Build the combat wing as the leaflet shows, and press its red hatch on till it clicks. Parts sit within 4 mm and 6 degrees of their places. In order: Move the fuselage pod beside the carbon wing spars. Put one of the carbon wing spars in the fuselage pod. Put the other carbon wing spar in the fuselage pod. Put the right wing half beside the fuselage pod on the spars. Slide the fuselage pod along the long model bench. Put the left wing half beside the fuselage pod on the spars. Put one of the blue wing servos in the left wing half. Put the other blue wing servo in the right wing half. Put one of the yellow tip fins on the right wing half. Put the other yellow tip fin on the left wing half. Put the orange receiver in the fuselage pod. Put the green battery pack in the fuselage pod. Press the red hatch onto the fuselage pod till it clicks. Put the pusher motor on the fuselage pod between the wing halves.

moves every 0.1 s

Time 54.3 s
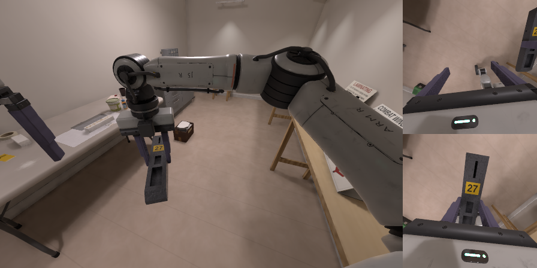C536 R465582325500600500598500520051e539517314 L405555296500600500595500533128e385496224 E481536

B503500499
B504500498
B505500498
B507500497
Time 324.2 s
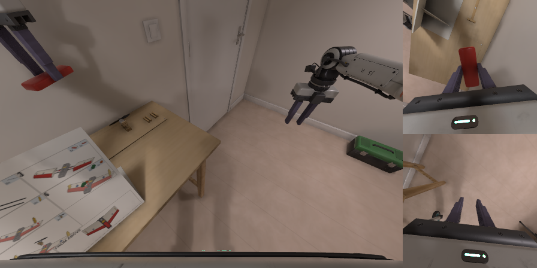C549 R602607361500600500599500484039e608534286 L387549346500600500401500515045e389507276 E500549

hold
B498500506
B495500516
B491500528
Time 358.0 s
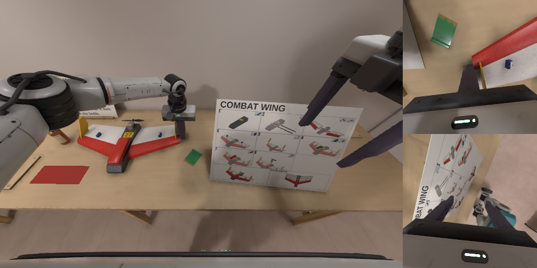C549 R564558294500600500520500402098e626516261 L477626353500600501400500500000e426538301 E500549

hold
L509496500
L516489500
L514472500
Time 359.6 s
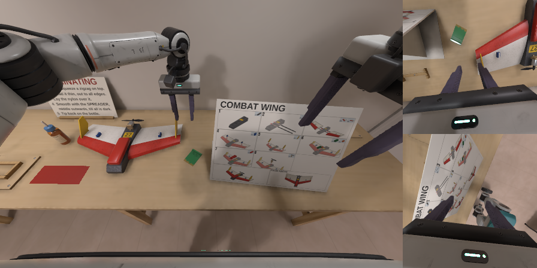C549 R564558294500600500520500402098e626516261 L482595353500600500400500500050e428523300 E500549

hold
hold
hold
hold
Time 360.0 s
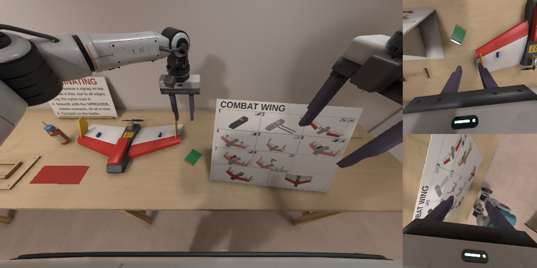C549 R564558294500600500520500402098e626516261 L482595353500600500400500500050e428523300 E500549

hold
hold
hold
hold
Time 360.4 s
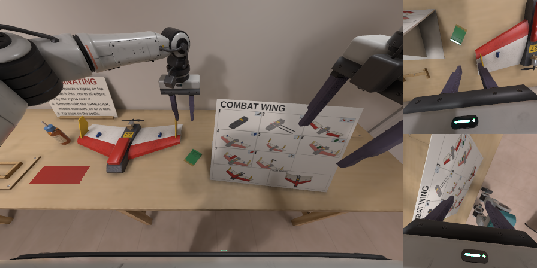C549 R564558294500600500520500402098e626516261 L482595353500600500400500500050e428523300 E500549

done
